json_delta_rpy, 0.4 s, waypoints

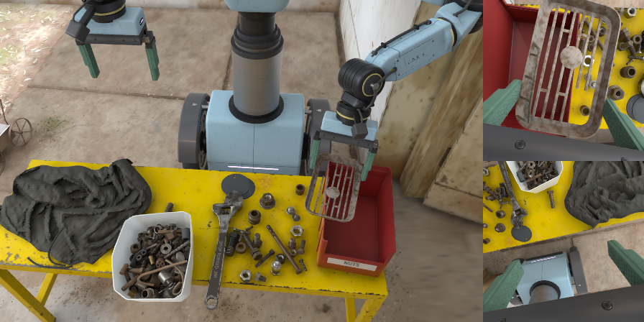R 470 -229 403, 0 0 -100, 0 -100 0, 110. L 489 216 178, 33 -8 -94, -23 -97 1, 103. Camera 1082 63 853, -66 -7 -75, -9 100 -2

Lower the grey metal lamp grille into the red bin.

{"right": {"position": {"x": 0.0, "y": 0.0, "z": -0.1}}, "left": {"position": {"x": 19.5, "y": 56.5, "z": -19.0}, "rotation": {"roll": 0.0, "pitch": -0.4, "yaw": 6.4}, "grip": 0.85}}
